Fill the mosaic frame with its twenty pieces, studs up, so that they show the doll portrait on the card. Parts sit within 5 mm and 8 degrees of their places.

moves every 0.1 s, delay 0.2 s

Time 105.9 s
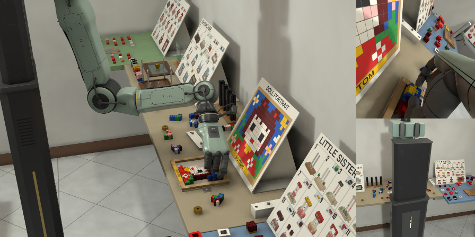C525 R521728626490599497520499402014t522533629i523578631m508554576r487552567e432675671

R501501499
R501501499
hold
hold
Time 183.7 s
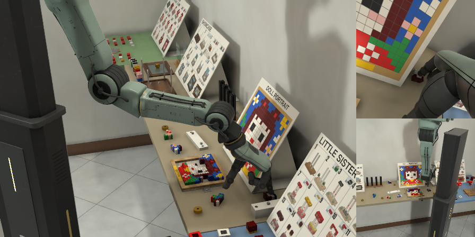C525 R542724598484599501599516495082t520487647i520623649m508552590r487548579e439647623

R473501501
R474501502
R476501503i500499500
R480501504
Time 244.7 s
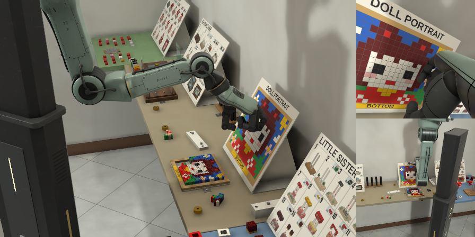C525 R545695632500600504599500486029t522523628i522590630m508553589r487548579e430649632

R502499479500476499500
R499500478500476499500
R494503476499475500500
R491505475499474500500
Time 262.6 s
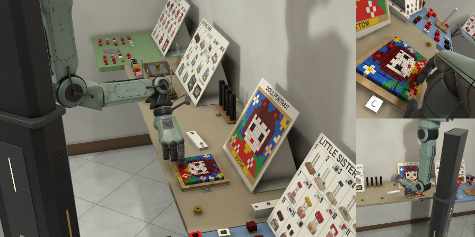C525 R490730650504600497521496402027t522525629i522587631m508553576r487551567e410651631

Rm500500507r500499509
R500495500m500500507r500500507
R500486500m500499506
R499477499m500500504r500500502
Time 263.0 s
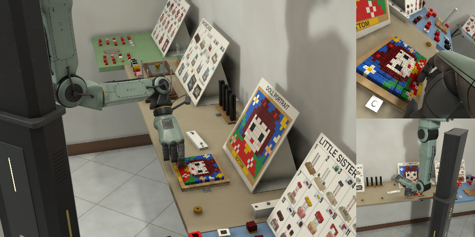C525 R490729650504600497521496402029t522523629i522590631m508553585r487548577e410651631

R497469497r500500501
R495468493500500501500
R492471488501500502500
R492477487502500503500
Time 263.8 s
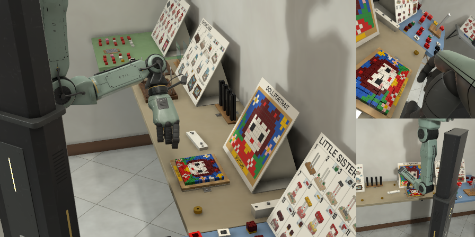C525 R486708645501600500521500402029t522523629i522590631m508553589r487548579e403650627

hold
hold
hold
hold
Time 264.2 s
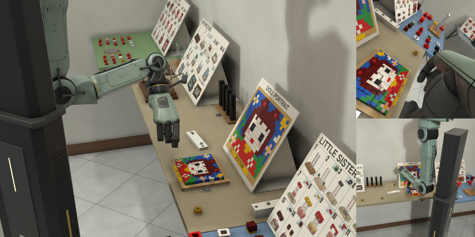C525 R486708645500600500521500402029t522523629i522590631m508553589r487548579e403650627

hold
hold
hold
hold
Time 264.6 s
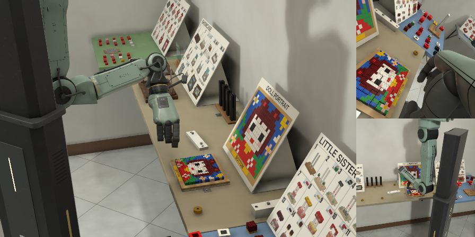C525 R486708645500600500521500402029t522523629i522590631m508553589r487548579e403650627

hold
hold
hold
hold
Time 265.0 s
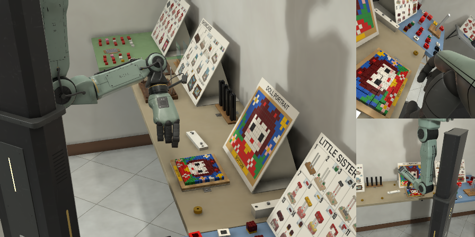C525 R486708645500600500521500402029t522523629i522590631m508553589r487548579e403650627

done
